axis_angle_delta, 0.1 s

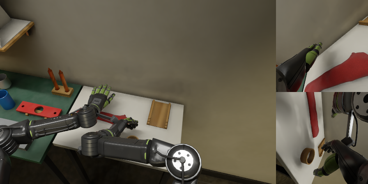R 500 -16 924, 18 -68 -71, 96 26 0, 78, tips 15 0 125, 21 93 126, 4 93 125, -13 94 121, -28 95 107. L 637 167 884, 32 12 -94, -94 -6 -33, 30, tips 56 -104 74, 27 -143 97, 4 -154 101, -17 -145 97, -40 -123 85. Base. Camera 127 -118 1666, 63 14 -76, 26 -97 3

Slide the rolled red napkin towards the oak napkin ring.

right position: 0.0 0.0 0.0; gripper: 7.8; thumb: 0.0 0.0 0.0; index: 0.0 0.0 0.0; middle: 0.0 0.0 0.0; little: 0.0 0.0 0.0
left position: -1.2 -2.8 1.5; rotation: -0.28 0.86 -0.42 9.4; gripper: 3.0; thumb: 0.0 0.0 0.0; index: 0.0 0.0 0.0; little: 0.0 0.0 0.0
base: 0.0 0.0 0.0
